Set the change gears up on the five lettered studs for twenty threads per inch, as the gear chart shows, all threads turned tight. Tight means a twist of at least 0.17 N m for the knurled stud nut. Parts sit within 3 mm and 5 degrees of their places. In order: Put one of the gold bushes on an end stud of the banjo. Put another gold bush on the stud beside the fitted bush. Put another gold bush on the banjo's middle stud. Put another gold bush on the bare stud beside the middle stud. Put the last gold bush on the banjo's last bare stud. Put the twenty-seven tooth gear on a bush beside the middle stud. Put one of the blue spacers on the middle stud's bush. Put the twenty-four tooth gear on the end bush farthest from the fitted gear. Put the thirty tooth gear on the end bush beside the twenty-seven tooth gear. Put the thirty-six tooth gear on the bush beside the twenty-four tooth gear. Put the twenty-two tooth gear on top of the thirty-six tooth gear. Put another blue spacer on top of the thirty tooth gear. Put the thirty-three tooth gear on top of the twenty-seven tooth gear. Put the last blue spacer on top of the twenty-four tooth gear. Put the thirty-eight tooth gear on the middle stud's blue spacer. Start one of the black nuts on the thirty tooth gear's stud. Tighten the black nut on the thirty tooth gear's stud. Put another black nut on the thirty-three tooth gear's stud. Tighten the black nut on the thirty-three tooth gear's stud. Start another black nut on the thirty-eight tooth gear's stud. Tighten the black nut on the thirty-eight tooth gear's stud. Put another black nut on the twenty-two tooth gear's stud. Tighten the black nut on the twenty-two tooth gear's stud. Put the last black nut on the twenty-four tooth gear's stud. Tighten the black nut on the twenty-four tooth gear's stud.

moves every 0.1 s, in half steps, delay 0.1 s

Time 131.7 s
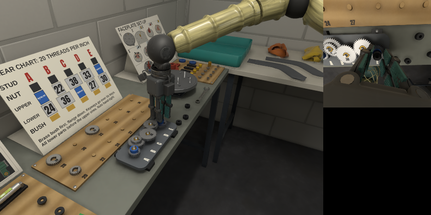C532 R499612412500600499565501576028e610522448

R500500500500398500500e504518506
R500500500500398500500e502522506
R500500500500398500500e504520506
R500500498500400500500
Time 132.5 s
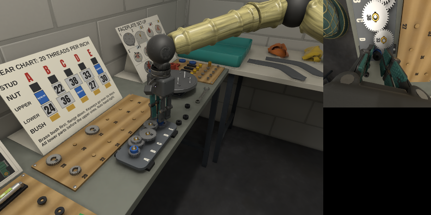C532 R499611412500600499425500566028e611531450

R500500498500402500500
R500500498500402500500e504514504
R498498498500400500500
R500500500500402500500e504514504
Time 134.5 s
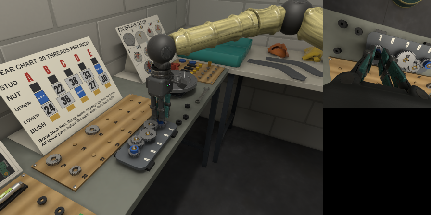C532 R499611412500600499441499419019e612537452

R500500500500600500500
R500500500500602500500e498484496
R498500500500602500500e500490498
R498500500500600500500
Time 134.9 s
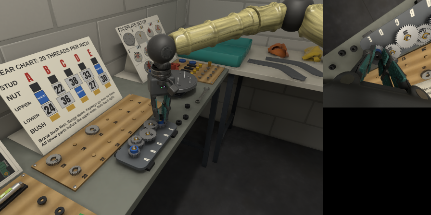C532 R499611412499600499400499493019e611533451

R498500500500600500500e496486496
R500500500500600500500e500490498
R500500500500600500500e496488496
R498498500500602498500e496486496
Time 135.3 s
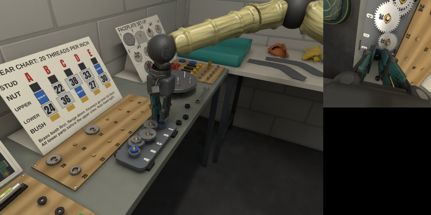C532 R499611412499600499418500557019e611531451

R498498500500602498500
R498498500500600500500e496482494
R500498500500600500500e500486496
R500498500500602500500e500484496
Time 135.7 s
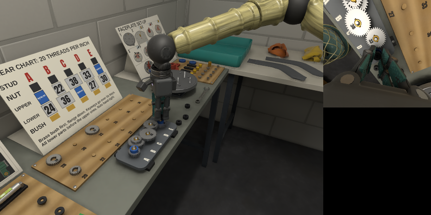C532 R499611412500600499491501600019e611527449

R498500500500600500500e496482494
R498500500500600500500e496482494
R498500500500600500500e496482494
R498500500500602500500e494480492
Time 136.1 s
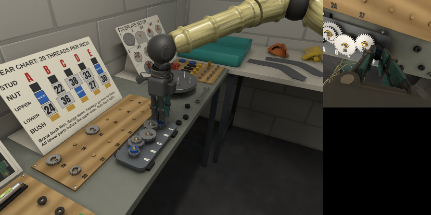C532 R499612412499600499555501583019e610524448

R498500500500602500500e494480492
R498500500500600500500e494480492
R498500500500600500500e492478490
R498500500500600500500e494478490
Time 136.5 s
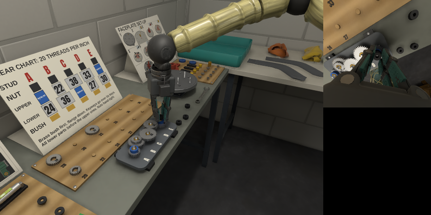C532 R499612412499600499598501520019e609519447

R498500500500578500500
R498500500500536500500
R498498500500510500500
hold
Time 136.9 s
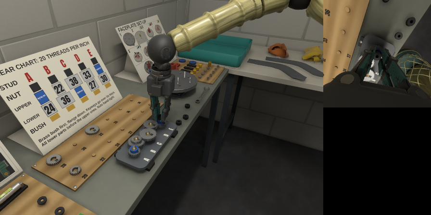C532 R499612412499600499594500466019e608515445

hold
R498498500500498500510
R498498500500498500509
R500500498
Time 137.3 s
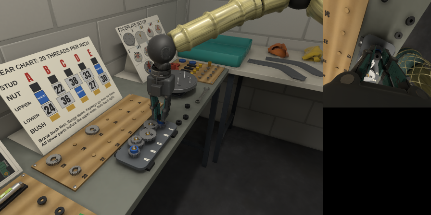C532 R499612412499600499594501466025e608515445

hold
R500500498500476500500e500512504
R500500500500434500500
R500500500500406500500e504524510
